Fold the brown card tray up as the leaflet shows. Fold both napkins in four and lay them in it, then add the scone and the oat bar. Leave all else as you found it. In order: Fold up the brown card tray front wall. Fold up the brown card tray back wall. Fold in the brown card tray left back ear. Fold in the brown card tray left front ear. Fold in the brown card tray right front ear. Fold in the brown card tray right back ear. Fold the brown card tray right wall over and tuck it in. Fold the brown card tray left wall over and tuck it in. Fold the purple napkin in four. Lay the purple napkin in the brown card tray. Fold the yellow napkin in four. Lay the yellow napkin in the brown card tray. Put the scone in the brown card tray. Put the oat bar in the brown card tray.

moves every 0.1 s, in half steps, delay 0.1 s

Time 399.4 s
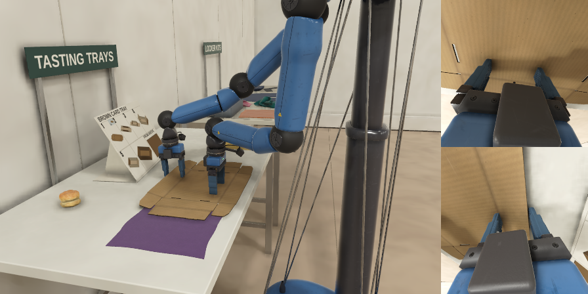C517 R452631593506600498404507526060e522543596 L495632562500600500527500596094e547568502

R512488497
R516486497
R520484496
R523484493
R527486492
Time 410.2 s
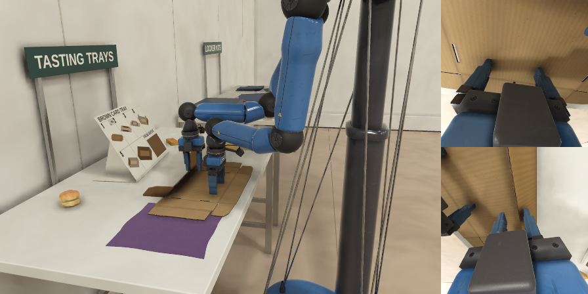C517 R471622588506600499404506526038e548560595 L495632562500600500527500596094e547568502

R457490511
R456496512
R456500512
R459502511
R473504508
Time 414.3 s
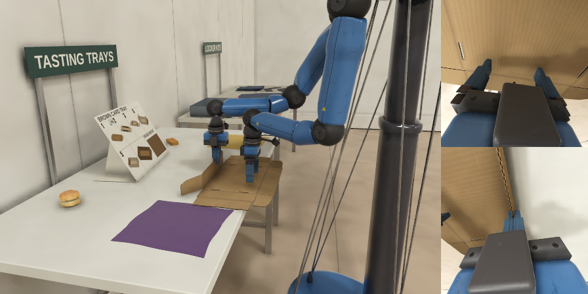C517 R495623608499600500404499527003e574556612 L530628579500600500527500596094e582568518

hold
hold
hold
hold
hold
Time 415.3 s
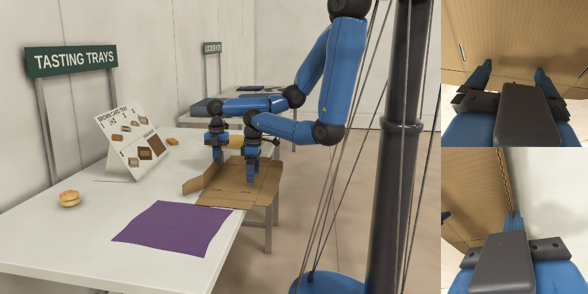C517 R495623608501600500403501526002e574556612 L530629579500600501527499596094e583568518

hold
hold
R500496500500500500528
R500492500500500500532
R501480504
R506468507500500500525
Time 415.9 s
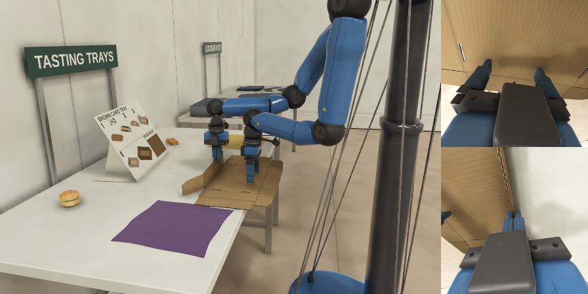C517 R495622608501600500403501526019e575556612 L530629579500600500527500596094e582568518

R508458510
R513456513500500500504 L500500500500502500500
R527464521 L491498498500508500500
R541474526500500500504 L482498494500516500500
R550486530 L477498491500518500500
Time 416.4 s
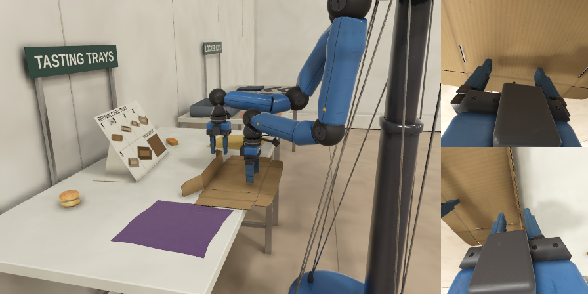C517 R500612612500600500403500526045e581559614 L529628578500600501531499595094e582568519

R556496533 L473498490500518500500
R562504531501500504500 L469498490500520500500
R567508524504500507500 L465498491500520500500
R569512515504500509500 L464500494498520502500
R571516505503500512500 L461500500498520502500
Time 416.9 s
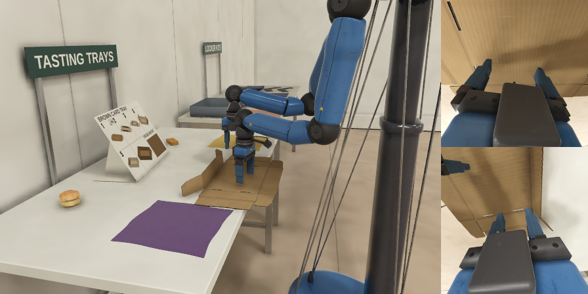C517 R517612620496600501403496526045e601566615 L520628576501600500548499588094e578567521

R572518494503500514500 L462502506500518500500
R572518484505500513500 L463502510500518500500
R568518475505500511500 L464504512500520500500
R564520467503500512500 L466504514500520500500
R561520462503500514500 L470504515500518500500
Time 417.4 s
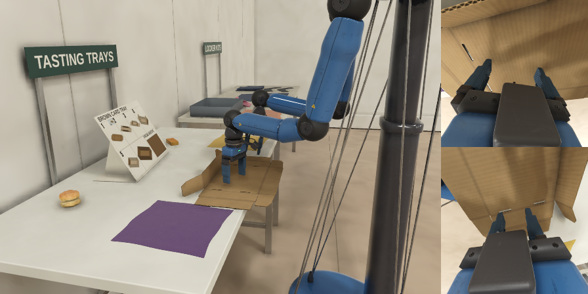C517 R536617616483599504405483525045e628568614 L510629578501600500564500577094e570565527

R558518458503500514500 L472504512500518502500
R551516452503500514500 L476502511500520502500
R544516447503500514500 L482502510500518500500
R534514443503500512500 L489506505500510500500
R526512441503500512500 L496510501
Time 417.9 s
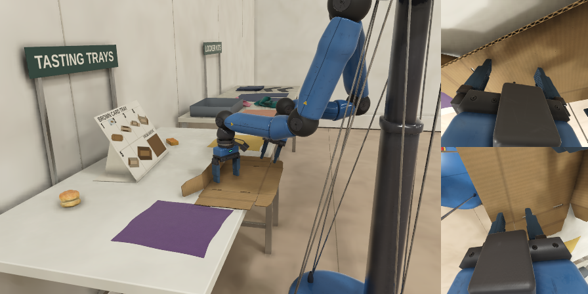C517 R549621605472596508408471525045e643565620 L504630581500600500576500566094e565563531

R520514442503500514500 L500512500
R515518448503500514500 L500512500
R512528461502500510500 L500510500
R507536476501498506500 L500514500
R502540489501498504500 L500518500
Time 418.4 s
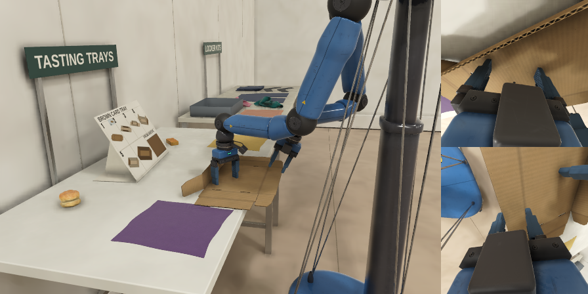C517 R555627590460591511412459523045e642564630 L503632581500600500576500565094e564562531

R500538498 L502522500
R496522501 L502524500
R496506501
hold
hold
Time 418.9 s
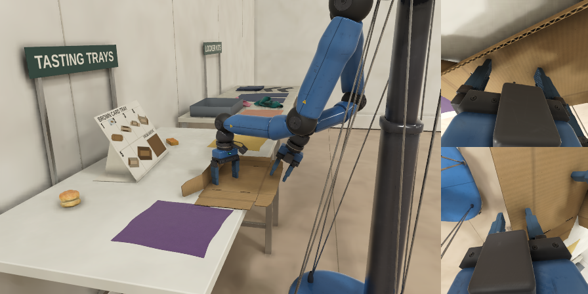C517 R555633589459590511412457523045e641564630 L503632581500600500576500565094e564562531

hold
hold
R495500503
R493500506
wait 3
R486500503
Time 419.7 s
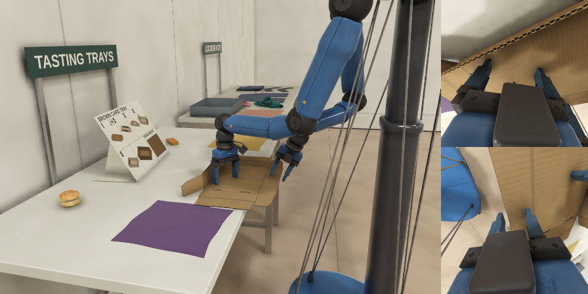C517 R555633589459590511412457523045e641564630 L503632581500600500576500565094e564562531

R477498507
R479488507
R489478505
R486472503 L502524498
R482470504
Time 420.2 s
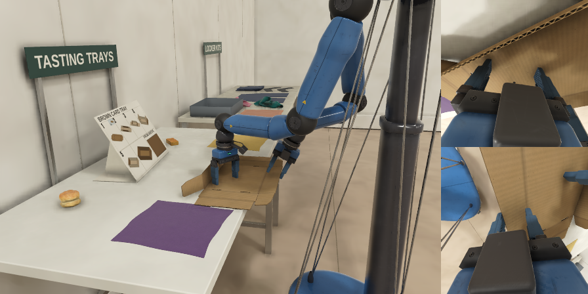C517 R552629590460591511412458523046e641565628 L503632581500600500576500565094e564562531

R477468505
R472468504
R468470503
R464474504
R460476505
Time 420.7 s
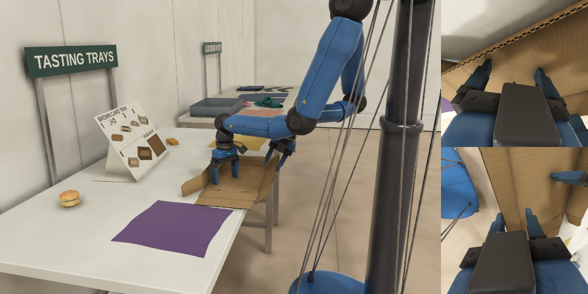C517 R548622592460591511412459523046e639566625 L503632582499600501576500565094e564562532

R459480507
R455484510
R453488510
R453496510
R453506510
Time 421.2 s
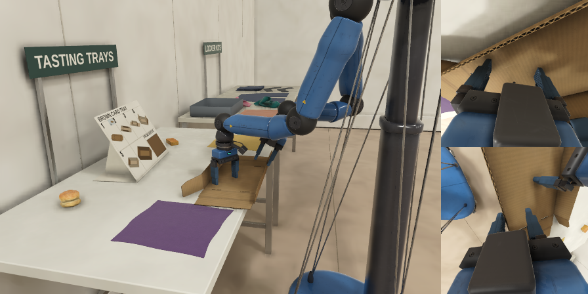C517 R538618594460591511412459523046e634567620 L503632582499600501576500565094e564562532

R457514510
R461518509
R467522507
R473524506
R477526505
